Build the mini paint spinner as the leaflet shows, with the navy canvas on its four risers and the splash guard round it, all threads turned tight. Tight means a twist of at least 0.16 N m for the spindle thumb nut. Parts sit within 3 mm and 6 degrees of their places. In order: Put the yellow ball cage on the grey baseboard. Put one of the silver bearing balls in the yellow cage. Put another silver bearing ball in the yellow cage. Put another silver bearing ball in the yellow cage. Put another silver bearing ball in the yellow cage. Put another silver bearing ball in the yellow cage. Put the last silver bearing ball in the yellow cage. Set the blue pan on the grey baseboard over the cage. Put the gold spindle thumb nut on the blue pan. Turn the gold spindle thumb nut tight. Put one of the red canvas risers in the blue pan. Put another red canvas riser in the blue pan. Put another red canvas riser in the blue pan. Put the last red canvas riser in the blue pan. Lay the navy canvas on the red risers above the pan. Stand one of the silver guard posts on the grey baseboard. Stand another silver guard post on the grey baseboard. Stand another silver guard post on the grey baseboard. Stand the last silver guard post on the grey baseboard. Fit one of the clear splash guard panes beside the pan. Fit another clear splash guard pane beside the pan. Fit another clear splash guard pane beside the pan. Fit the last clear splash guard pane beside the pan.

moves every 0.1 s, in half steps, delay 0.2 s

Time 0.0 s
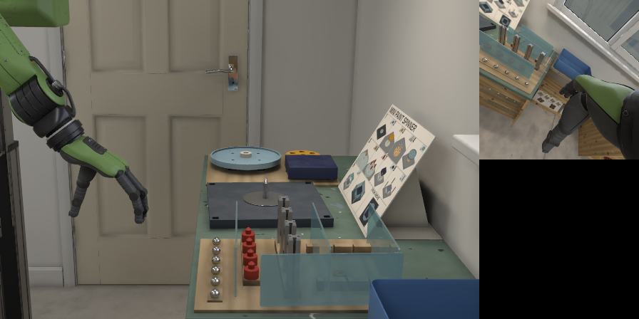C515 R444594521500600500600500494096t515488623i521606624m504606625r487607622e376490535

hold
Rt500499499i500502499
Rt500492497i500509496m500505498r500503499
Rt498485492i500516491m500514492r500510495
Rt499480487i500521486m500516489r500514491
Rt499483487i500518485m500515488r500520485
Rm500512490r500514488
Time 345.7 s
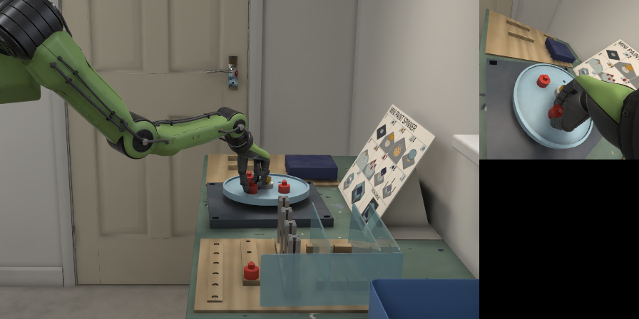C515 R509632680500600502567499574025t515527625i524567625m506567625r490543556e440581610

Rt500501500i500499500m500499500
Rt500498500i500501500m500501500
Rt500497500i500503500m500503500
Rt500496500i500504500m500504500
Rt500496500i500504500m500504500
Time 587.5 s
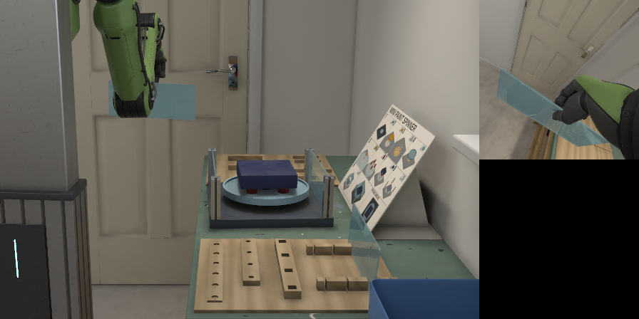C515 R429579760500600500509500600000t515540625i524554625m507554626r490543556e431574677

B500500547
B500500542
R501500499 B500500536
B500500530
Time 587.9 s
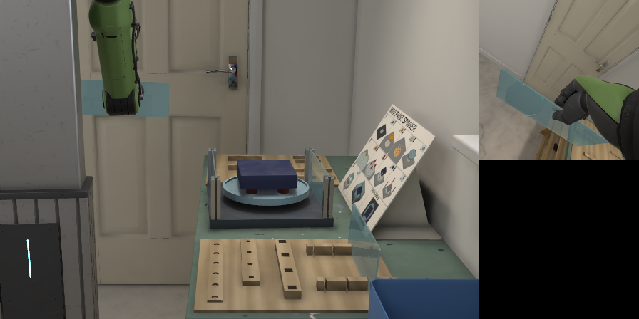C515 R408579766500600500494500600000t515540625i524554625m507554626r490543556e422574684

R501498499501502501500 B500500524
B500500518
R501498499500500500500 B500500511
B500500505
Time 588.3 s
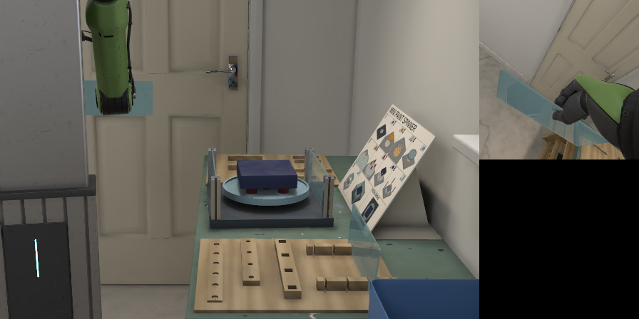C515 R396579767500600500486500599000t515540625i524554625m507554626r490543556e417574687

B503500501
B510500500
B519500500
B528500500
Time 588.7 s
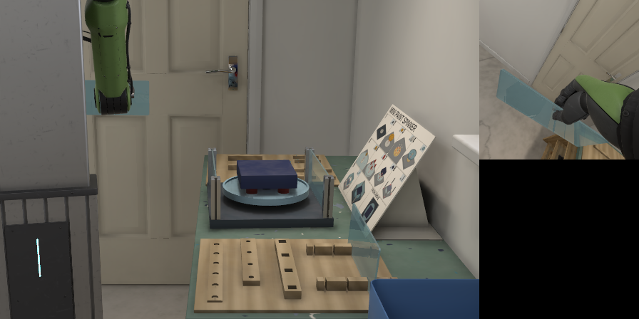C515 R394578768500600500485500599000t515540625i524554625m507554626r490543556e415574688

B535500500
B543500500
B549500500
B555500500
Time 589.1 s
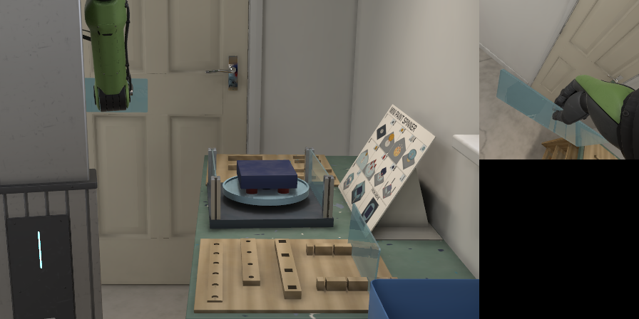C515 R390579781500600500485500599000t515540625i524554625m507554626r490543556e413574699

B560500500
B565500500
B567500501
B570500501
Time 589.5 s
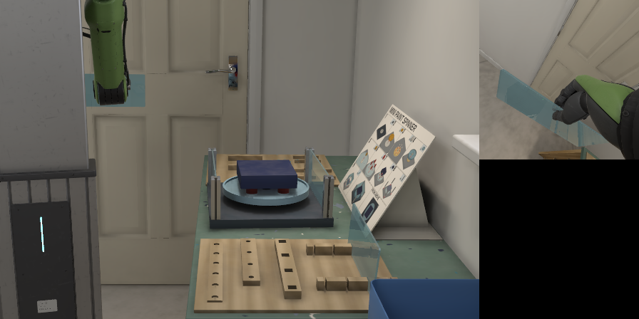C515 R386578801500600500485500599000t515540625i524554625m507554626r490543556e407574722

B571500501
B571500500
B569500500
B567500501
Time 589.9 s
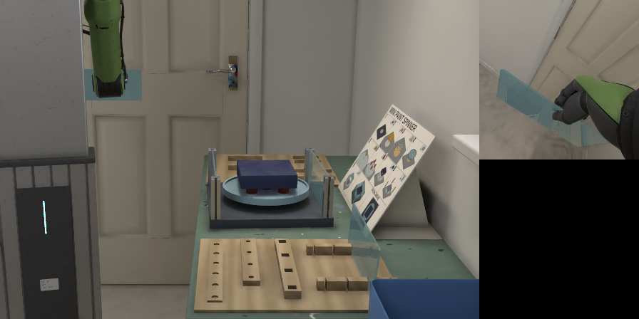C515 R378578830500600500484500599000t515540625i524554625m507554626r490543556e400574751

B564500501
B560500501
B555500500
B549500500
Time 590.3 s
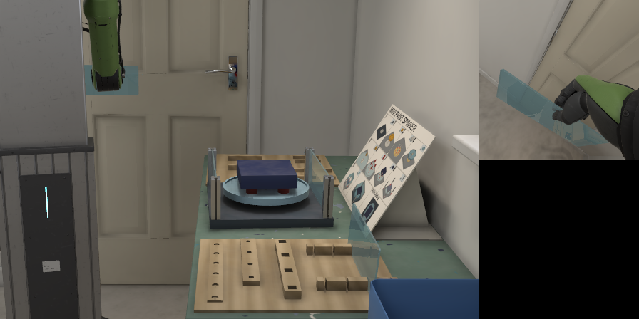C515 R370579862500600500484500599000t515540625i524554625m507554626r490543556e393574780

B542500500
B534500500
B526500500
B518500500
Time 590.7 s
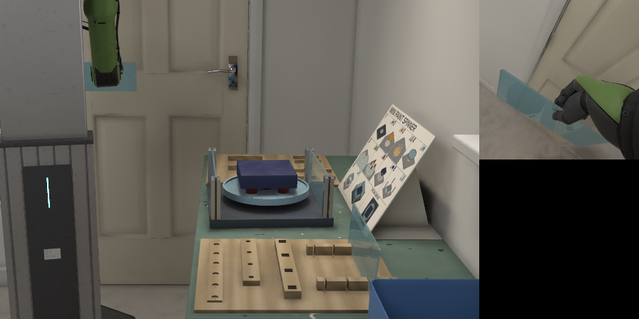C515 R366579880500600500484500599000t515540625i524554625m507554626r490543556e388574801

B510500500
B503500498
B500500493
Rt499513496i499495498 B499500485
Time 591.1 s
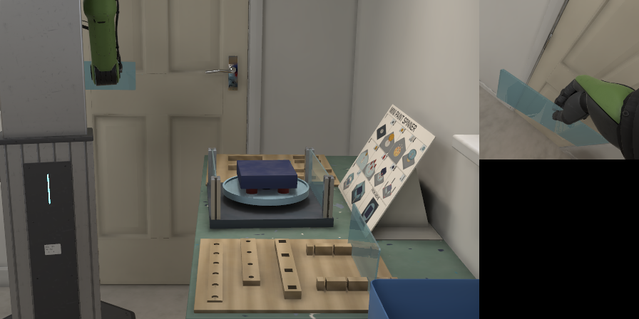C515 R364579889500600500484500599000t515540625i524554625m507554626r490543556e386574809

B500500476
R501500501 B500500469
B500500462
B500500454
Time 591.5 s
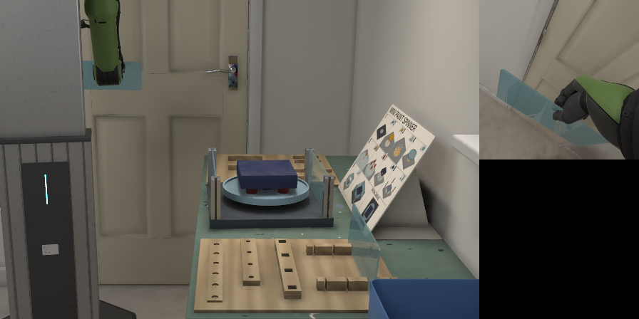C515 R370578887500600500488500599000t515540625i524555625m507554626r490543556e389574808

B500500447
R501498499 B500500442
B500500436
B500500432
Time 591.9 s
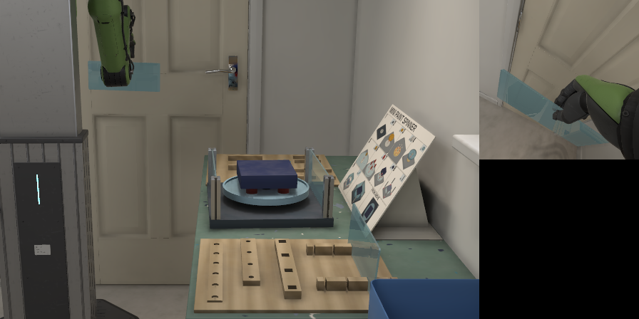C515 R392579883500600500504500600000t515540625i524555625m507554626r490543556e397574802

R501498499500500500500 B500500427
B500500423
B500500420
B500500418
